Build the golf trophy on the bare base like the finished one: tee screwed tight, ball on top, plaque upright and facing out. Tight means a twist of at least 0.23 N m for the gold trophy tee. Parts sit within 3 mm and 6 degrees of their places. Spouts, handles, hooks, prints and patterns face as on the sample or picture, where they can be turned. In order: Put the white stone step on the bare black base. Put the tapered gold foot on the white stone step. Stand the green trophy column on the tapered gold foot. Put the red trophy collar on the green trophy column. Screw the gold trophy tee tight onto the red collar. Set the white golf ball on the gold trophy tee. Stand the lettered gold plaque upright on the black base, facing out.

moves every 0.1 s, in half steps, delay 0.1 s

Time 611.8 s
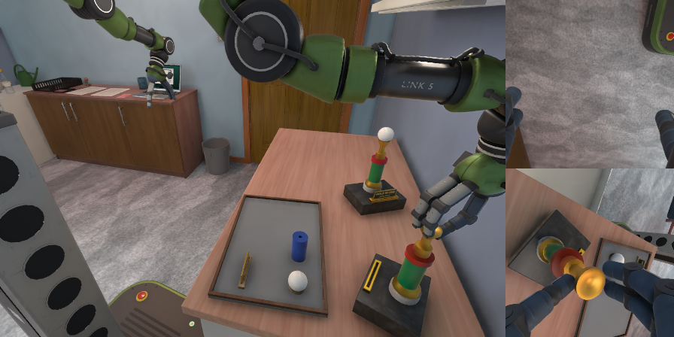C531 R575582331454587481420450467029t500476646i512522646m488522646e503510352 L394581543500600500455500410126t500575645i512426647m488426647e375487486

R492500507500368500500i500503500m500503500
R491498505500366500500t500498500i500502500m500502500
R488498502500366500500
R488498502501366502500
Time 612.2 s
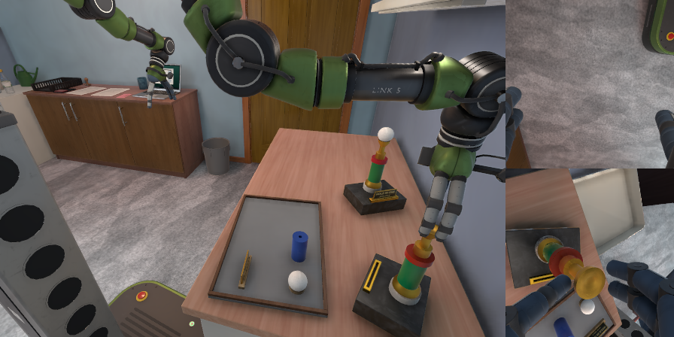C531 R575582331483586452470450419035t500473645i512525646m488525646e493517355 L394581543500600500455500410126t500575645i512426647m488426647e375487486

R489498499501366502500
R491498499500366500500
R491500497500366500500
R490500495500366500500
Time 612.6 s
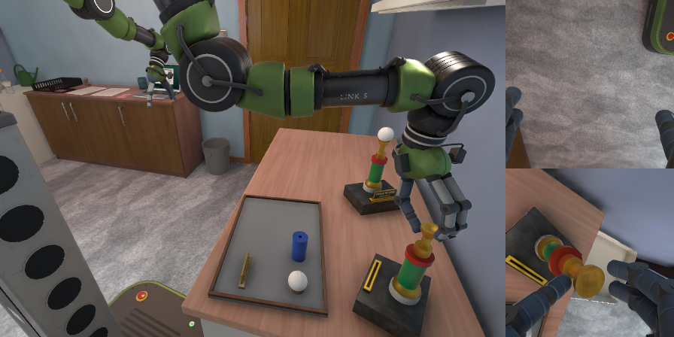C531 R574582331524586456540449424035t500473645i512525646m488526646e482522356 L394581543500600500455500410126t500575645i512426647m488426647e375487486

R491498492501366502500
R493498492501366502500
R495498491500366500500
R495500491500366500500
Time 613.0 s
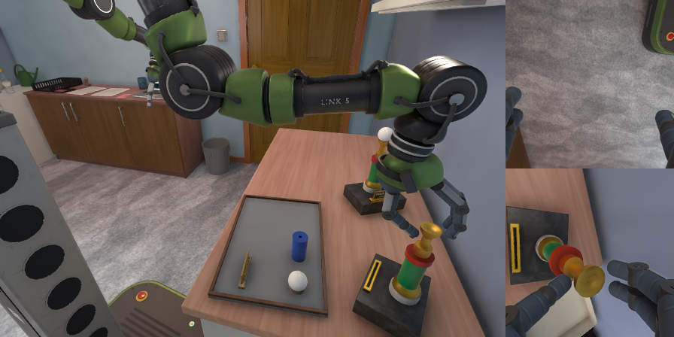C531 R574582330549586488584450479035t500473645i512525646m488526646e478524354 L393581543500600500455500410126t500575645i512426647m488426647e375487486

R497500492498366501500
R499498492498366501500
R501498491500366500500
R504498492500366500500
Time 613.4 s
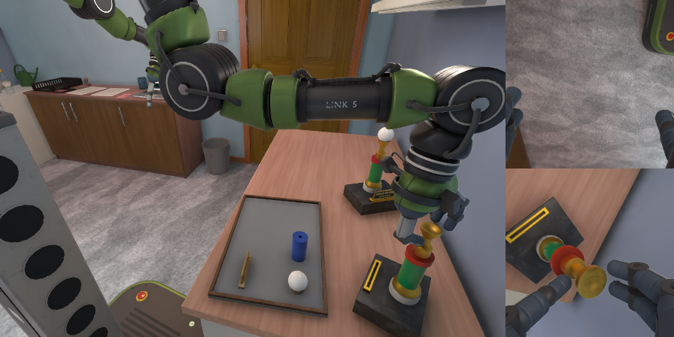C531 R574582330542586528572450548035t500473645i512525646m488526646e481522350 L393581543500600500455500410126t500575645i512426647m488426647e375487486

R504498494500366500500
R505498496498366501500
R505496496498366501500
R506496498498366501500
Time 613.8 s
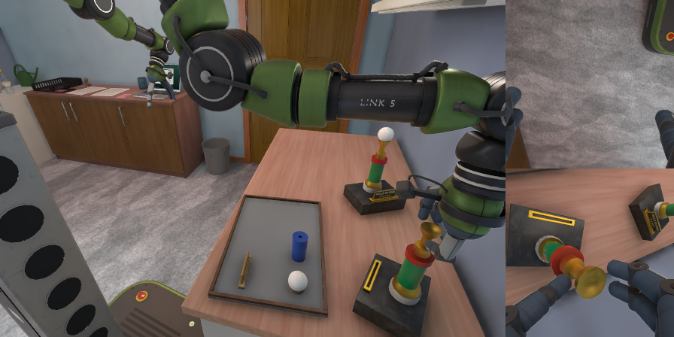C531 R575582330507586550513450586035t500473645i512525646m488526646e492516346 L394581543500600500455500410126t500575645i512426647m488426647e375487486

R504496501500366500500
R505498503499366498500
R503498503499368498500
R503498503499386498500
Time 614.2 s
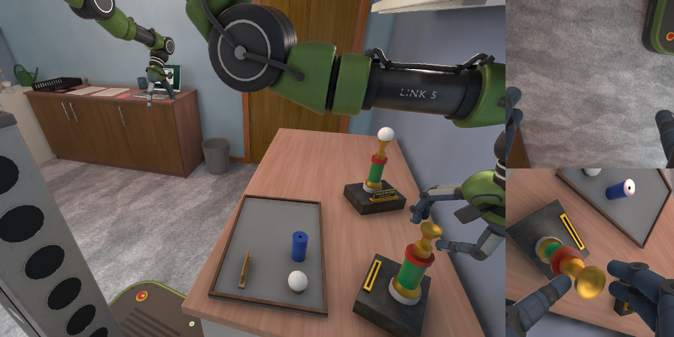C531 R575582330468586539445450567035t500473645i512525646m488526646e502510345 L394581543500600500455500410126t500575645i512426647m488426647e375487486

R501496504500410500500
R498498501500446500500
hold
hold
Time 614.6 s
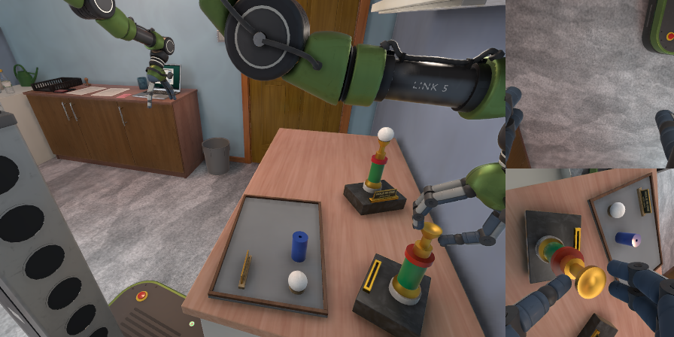C531 R575582330455586522423450539035t500473645i512525646m488526646e505508346 L394581543500600500455500410126t500575645i512426647m488426647e375487486

R497498499
hold
Rt500504500i500497500m500496500
R496498499499502498500t500505500i500496500m500495500
Rt500505500
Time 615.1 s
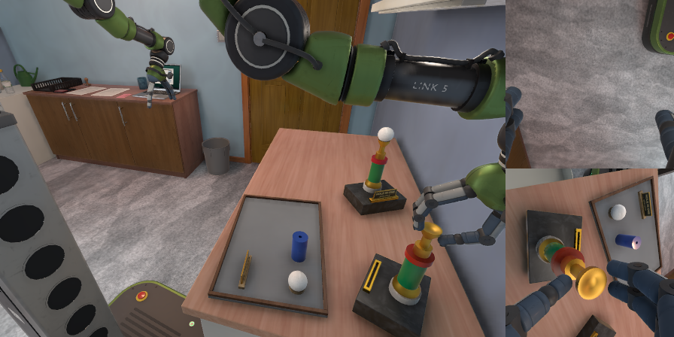C531 R576582330455587522423450539030t500476645i512523646m488523646e505508347 L394581543500600500455500410126t500575645i512426647m488426647e375487486

R496500499499504498500t500505500i500496500m500495500
R497498499500506500500t500505500i500496500m500495500
R497498497500520500500t500500499i500496500m500499500
R495498497500538500500t500501499i500501500
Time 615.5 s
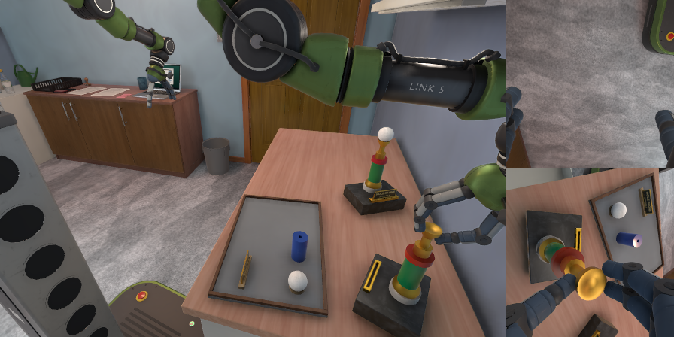C531 R575582330457587524425450543024t500479646i512520646m488520647e504508346 L394581543500600500455500410126t500575645i512426647m488426647e375487486

R492498496502572499500t500507498i500497499m500495498
R492498494502604499500t500513496i500493498m500490497
R489498493500626500500t500516495i500489497m500487496
R488498496500632500500t500515494m500488496
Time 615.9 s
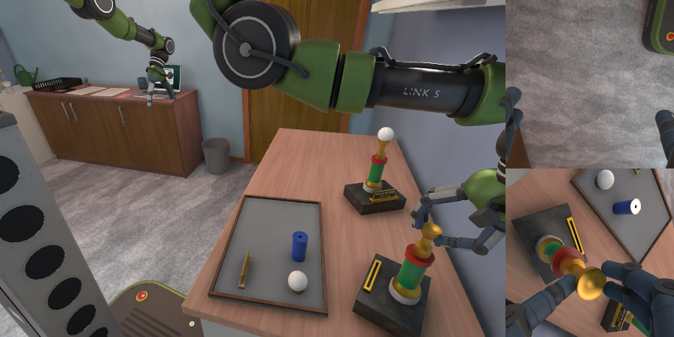C531 R575582330477587544459450576022t500480645i512519646m488520646e499512345 L394581543500600500455500410126t500575645i512426647m488426647e375487486

R487498498500634500500
R487498500500634500500
R488496502500634500500
R491496503502634499500
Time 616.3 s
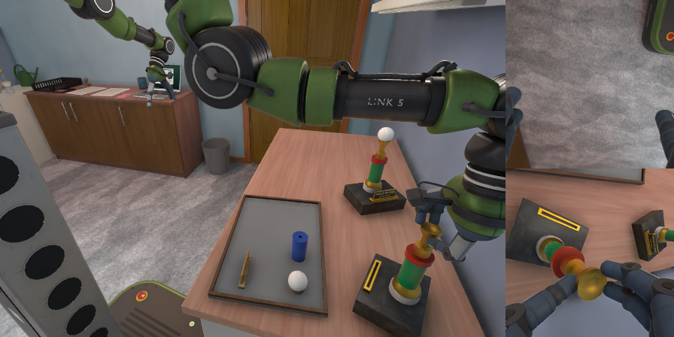C531 R574582330518587547529450582022t500481645i512519646m488520646e488519347 L394581543500600500455500410126t500575645i512426647m488426647e375487486

R491496503502634499500
R491496505502634499500
R494496506503634501500
R496496506503634501500
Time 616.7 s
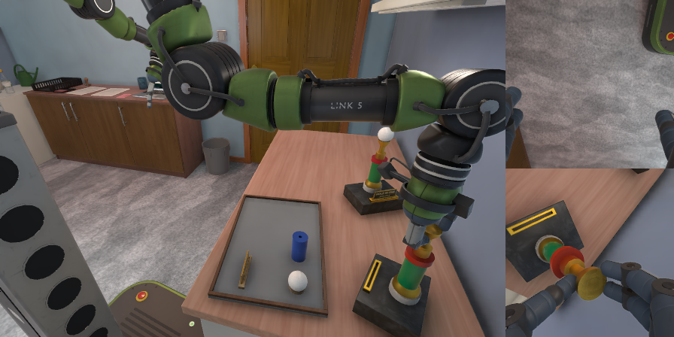C531 R574582330547586518580449533022t500481645i512519646m488520646e479523352 L394581543500600500455500410126t500575645i512426647m488426647e375487486

R496496508502634499500
R498498507500634500500
R500498506500634500500
R502496506502634499500
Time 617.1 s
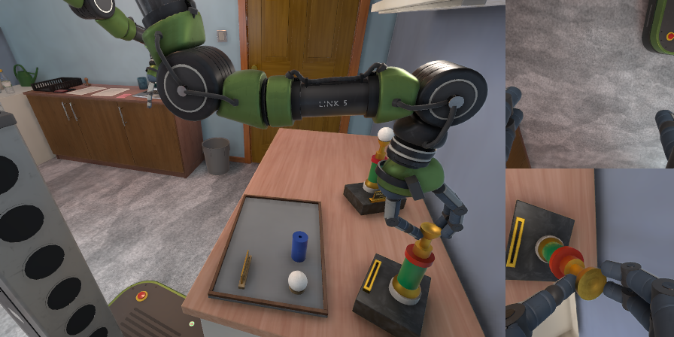C531 R574582331545586477578449463022t500481645i512519646m488520646e478524355 L393581543500600500455500410126t500575645i512426647m488426647e375487486

R503496503502634499500
R503496503502634499500
R504496501502636499500
R504498501501636497500
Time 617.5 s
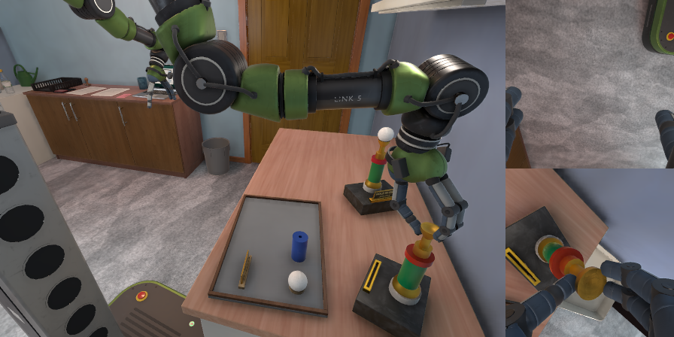C531 R574582331514586451524449417022t500480645i512519646m488519646e485521356 L394581543500600500455500410126t500575645i512426647m488426647e375487486

R506496498501634497500
R505496496501634497500
R504496494502634499500
R504496492502634499500
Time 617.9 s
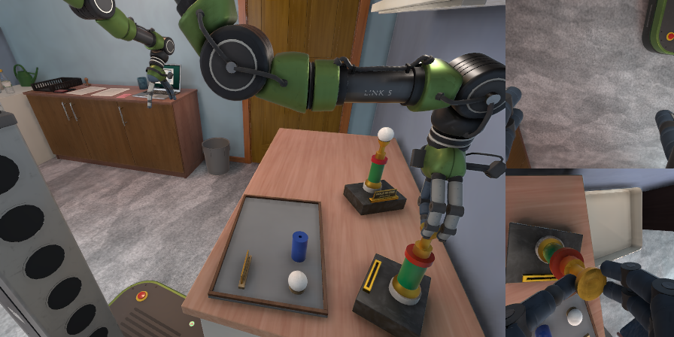C531 R575582331474586457454450427022t500480645i512519646m488519646e497515355 L394581543500600500455500410126t500575645i512426647m488426647e375487486

R502496493502634499500
R501496491499632498500
R499496492499614498500
R497496492499590498500
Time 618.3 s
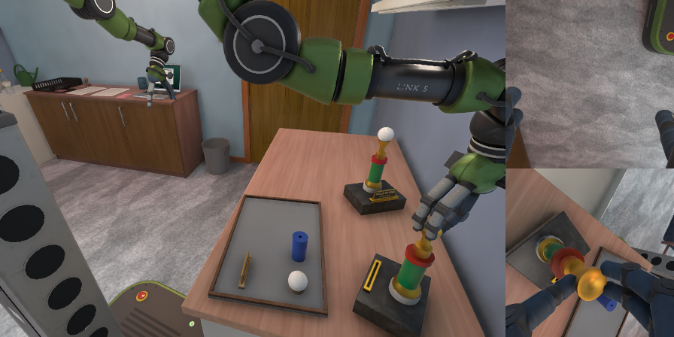C531 R575582331451587490415450482022t500481645i512519646m488519646e504509350 L394581543500600500455500410126t500575645i512426647m488426647e375487486

R496496495499554498500
hold
R497496499
hold
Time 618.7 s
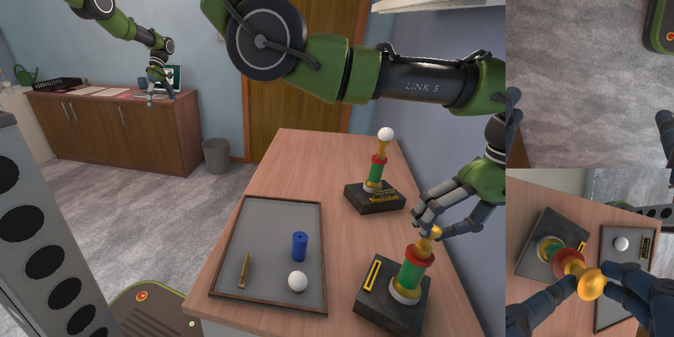C531 R575582331451587501413450503021t500481645i512519646m488519646e505508349 L394581543500600500455500410126t500575645i512426647m488426647e375487486

hold
Rt500507498i500495498m500494498
R497496499500494500500t500499500i500499500m500499500
R498496501500480500500t500498500i500501500m500501500
R496498501500460500500t500498500i500503500m500503500
R495498504500426500500t500497500i500504500m500504500
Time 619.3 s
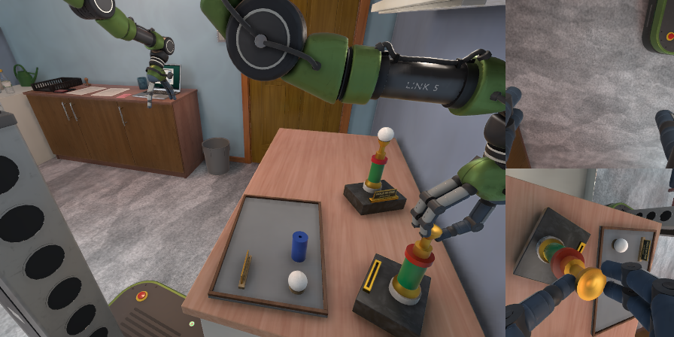C531 R575582331450587497413450496025t500478645i512520647m488521647e504509350 L394581543500600500455500410126t500575645i512426647m488426647e375487486

R494498506500394500500t500496500i500505500m500505500
R492498509500374500500t500496500
R492498507500368500500
R492498507500366500500
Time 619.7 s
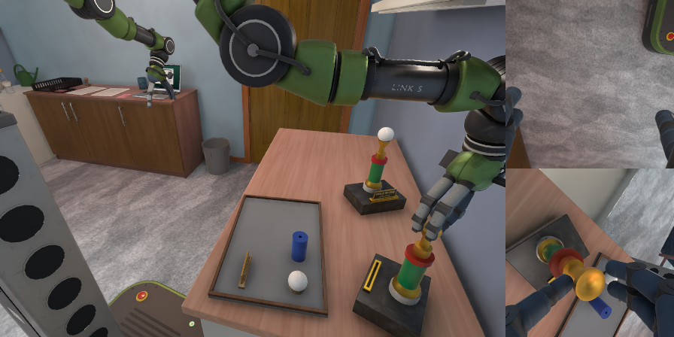C531 R575582331462587468433450445034t500474645i512525647m488525647e498514354 L394581543500600500455500410126t500575645i512426647m488426647e375487486

R491498503500366500500i500501500
R490500501500366500500
R489500499498366501500
R489500497498366501500
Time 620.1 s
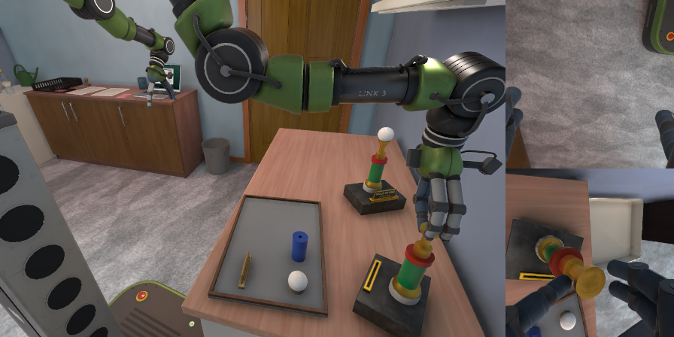C531 R574582331499587450496450414036t500473645i512526647m488526647e487520356 L394581543500600500455500410126t500575645i512426647m488426647e375487486

R491498497498366501500
R490498495501366502500
R492498494501366502500
R493498492501366502500
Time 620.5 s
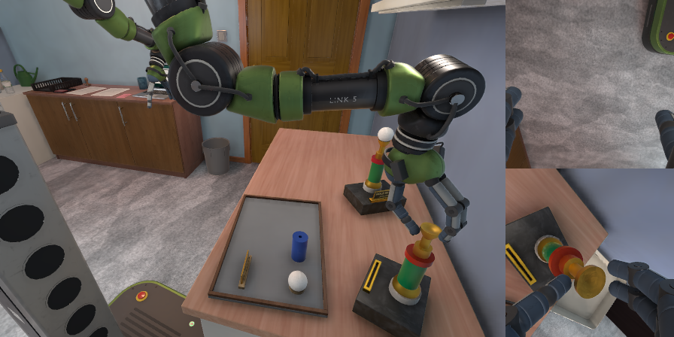C531 R574582331536586465562449440036t500473645i512526647m488526647e479524356 L394581543500600500455500410126t500575645i512426647m488426647e375487486

R495498491500366500500
R497500491498366501500
R497500492498366501500
R499498492498366501500
